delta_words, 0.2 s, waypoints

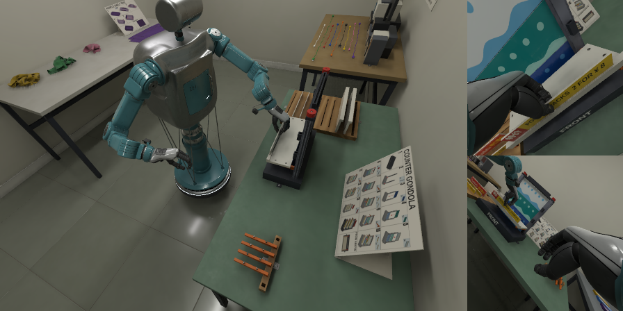R -235 670 559, 50 87 -4, 86 -50 -7, 19, tips 15 30 124, 24 64 126, 7 64 125. L 193 722 814, 2 100 -1, -92 3 39, 1, tips 15 -39 124, 23 -54 126, 6 -55 125. Base. Camera 1600, -4 74 67, 100 5 0

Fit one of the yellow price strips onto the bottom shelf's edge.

R right 0t499500500i500500500m500500500 L down 4 tipnear 1 tipright 1 close 1t501490497i499506498m500504498 B501500500
